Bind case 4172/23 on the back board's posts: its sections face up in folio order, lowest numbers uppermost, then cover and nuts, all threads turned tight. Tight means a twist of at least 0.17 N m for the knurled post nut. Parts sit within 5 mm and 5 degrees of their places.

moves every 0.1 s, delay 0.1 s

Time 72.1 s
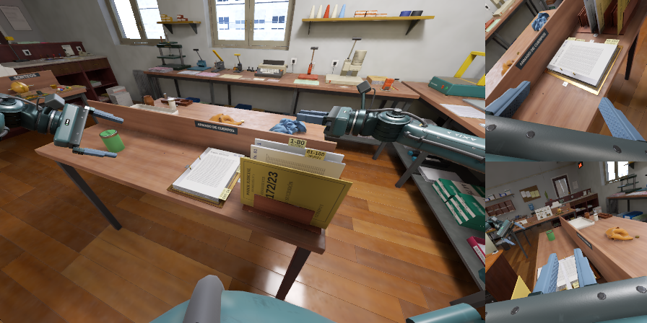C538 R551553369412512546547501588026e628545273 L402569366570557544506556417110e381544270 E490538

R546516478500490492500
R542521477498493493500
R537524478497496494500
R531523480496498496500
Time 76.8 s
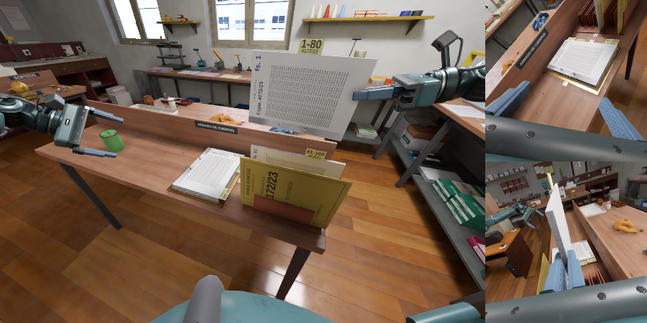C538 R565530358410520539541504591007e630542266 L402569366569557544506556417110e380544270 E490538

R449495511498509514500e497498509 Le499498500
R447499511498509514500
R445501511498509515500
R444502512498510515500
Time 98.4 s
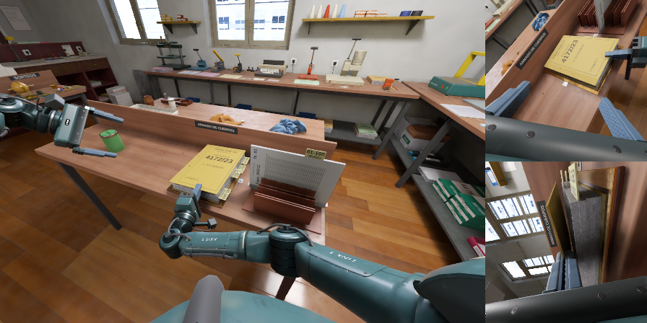C538 R460616359510503599505600496002e526596292 L402569366569557544506556417110e380544270 E490538

hold
hold
R500499500500500499510 L502500497498499501460
R500499500500500499508 L505500494496496502460
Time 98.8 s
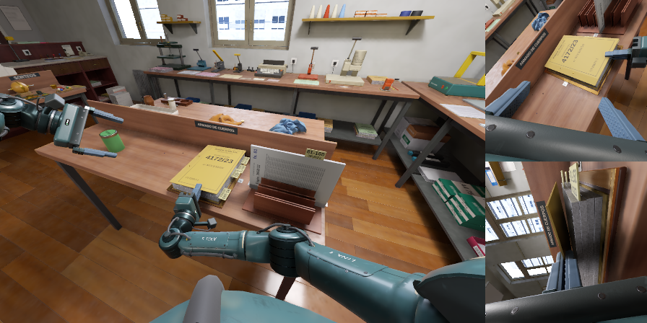C538 R460616359511504599506600496002e526596292 L402569366569558543506555417106e380544269 E490538

R501498499 L510499489492493504460
R501497496 L514498484488491505460
R502498486 L517497481486489505460
R505500476500500500537 L517498479486488505467e492483484
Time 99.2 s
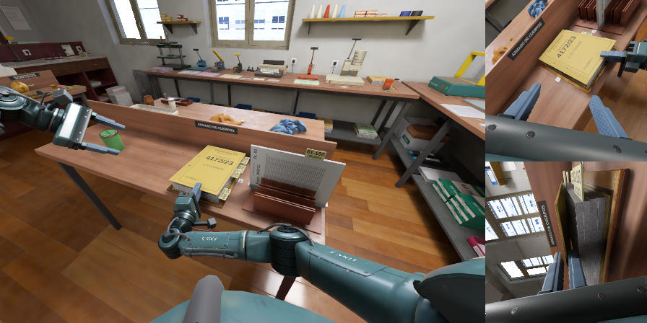C538 R460615356511503599506600496009e527597291 L408569360560569541514542410070e376540263 E490538

R507500472500499501500 L517500478486488506500
R509499473499497502500e518508500 L518502476486488507500
R514498479496493505500e530507506 L518505474486488507500
R519497483494490508500 L517506471486487507500
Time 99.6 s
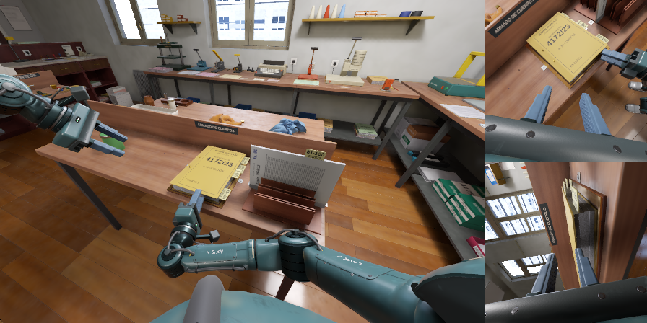C538 R464615346505506600503600494038e536601292 L415570350545582536527526407046e374534258 E490538

R522496486493488510500 L517509468487487508500
R524495487492487511500 L518512465487488508500
R524493488492486511500 L518514463487488509500
R524493488492485511500 L517516461488487510500
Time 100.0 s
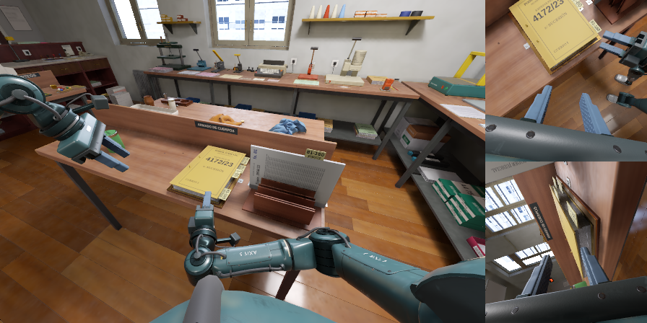C538 R474612340485517597490598482046e558602294 L423575335529592526541512410046e373530255 E490538

R524493488492486511500 L517517460489487510500
R525492490491487511500 L517518458488487510500e502492501
R527490494489489510500 L518517457487488510500e505490506
R529488499488491510500 L518515458488488510500e506491509
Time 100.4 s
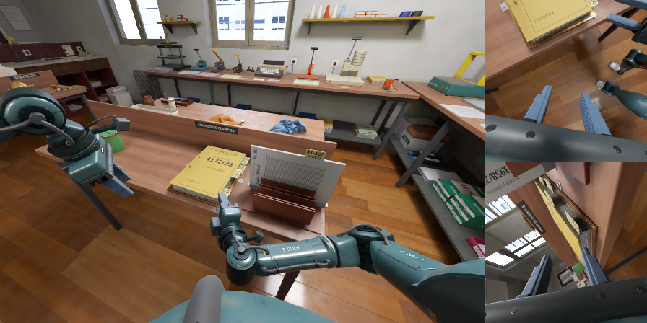C538 R484609336463525590480592466046e580597294 L430581318511598514556505417046e374527255 E490538

R531486505487492509500 L515506460488490509500e506491509
R532484510485494507500 L511497464489493507500e505490506
R534481515483496506500 L506496478e504493503
R534481518482497505500 L502498492497499501500
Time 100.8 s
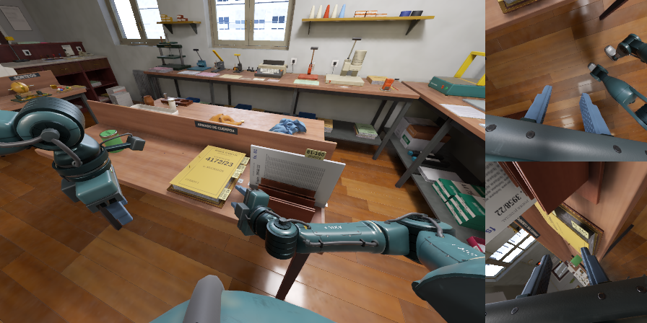C538 R498602339452538579475580446046e600584293 L435582304500600501563501423046e376524257 E490538

R533482518482499504500
R531484514482502503500 L500500501500500500500
R528488508482504502500
R525491504483506501500e513473498
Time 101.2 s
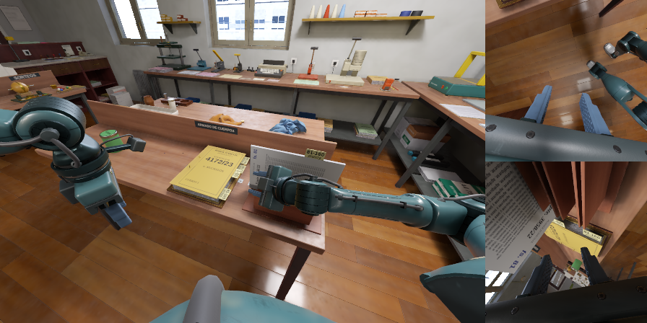C538 R511595345451555567470562428046e612568291 L435582304500600500564500423046e376523258 E490538

R520496499484509500500
R517499494484511499500
R515501490485512498500
R514503488485512497500
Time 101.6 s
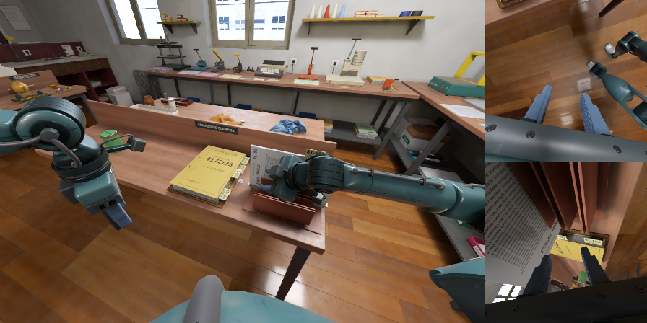C538 R519594344460570560459545420046e614562292 L435582304500600500564500423046e376523258 E490538

R513503487485513496500
R513503487486513496500
R512502487486513497500
R513503487485513497500
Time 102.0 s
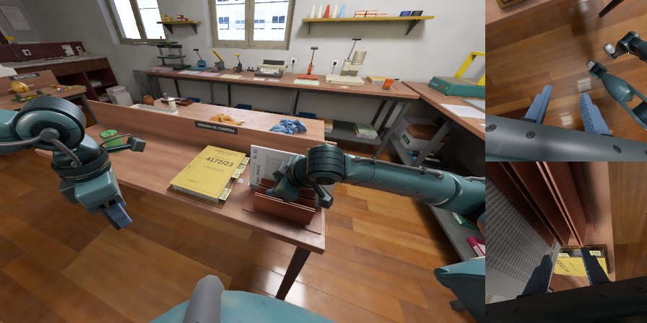C538 R524595338474583549446530421046e612561295 L435582304500600500564500423046e376523258 E490538

R513502487485514496500
R512502486486513496500
R512502486486513497500
R512502486485513497500
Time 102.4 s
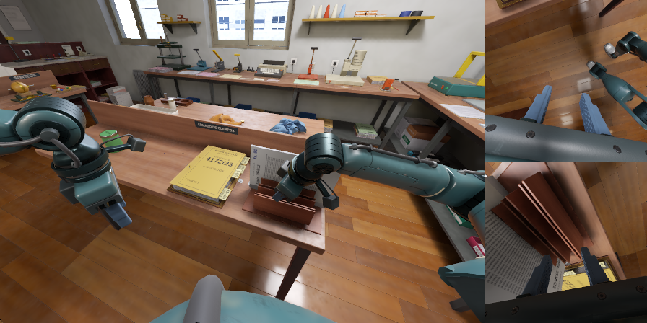C538 R530596332487593534433517428046e610560297 L435582304500600500564500423046e376523258 E490538

R512501486485513497500
R512501485486513497500
R512501485486513497500
R511501486487512497500
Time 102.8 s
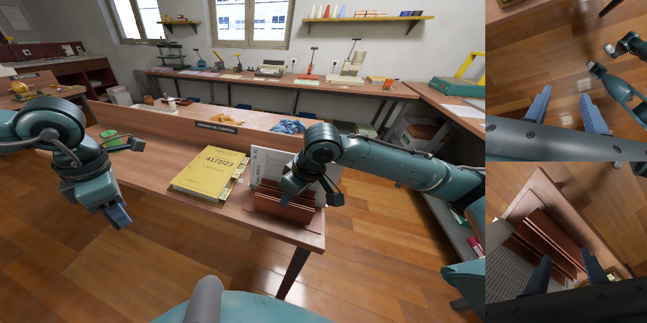C538 R535597326495599515420506440046e609559298 L435582304500600500564500423046e376523258 E490538

R509500489489510497500
R507500491491509498500
R505500494493506498500
R503501496496503499500
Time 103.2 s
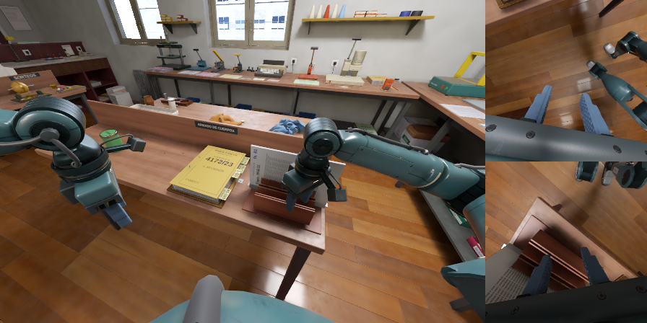C538 R538597322500600502413501450046e608559299 L435582304500600500564500423046e376523258 E490538

R501500498498501500500
hold
hold
hold
B500499498
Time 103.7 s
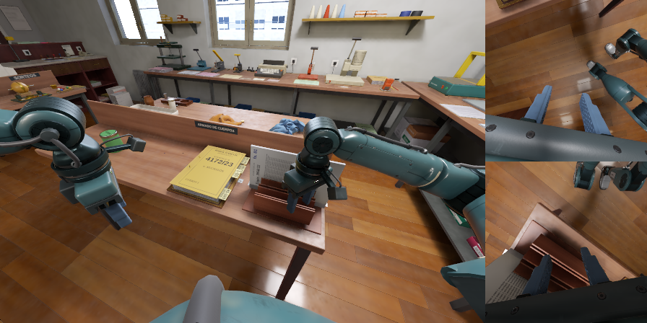C538 R538597322500600500413500451046e608559298 L435582304500600500564500423046e376523258 E490538

B499496491
B499492482
B498487471
B498483461
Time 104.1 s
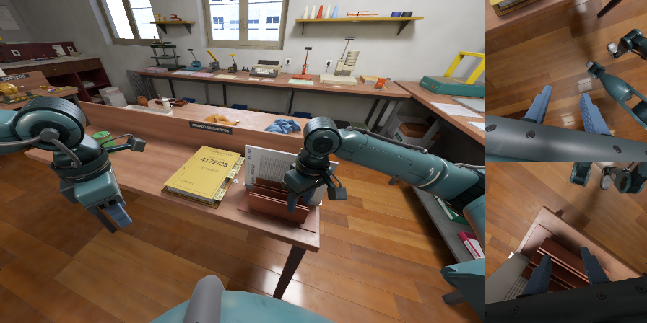C538 R538597322500600500413500451046e609559299 L435582304500600500564500423046e376523258 E490538

B497480453
B496476444
B495473437
B494470431
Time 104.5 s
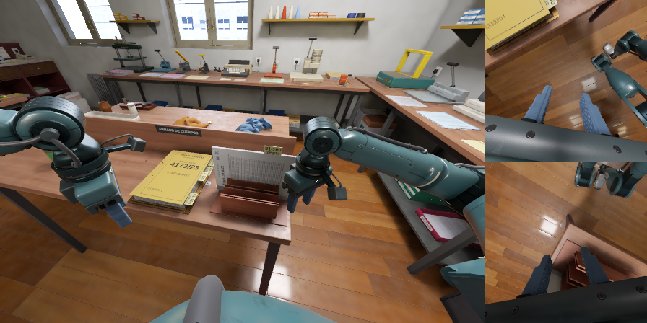C538 R538597322500600500413500451046e608559298 L435582304500600500564500423046e376523258 E490538

B494468426
B493467422
B493466419
B493464416
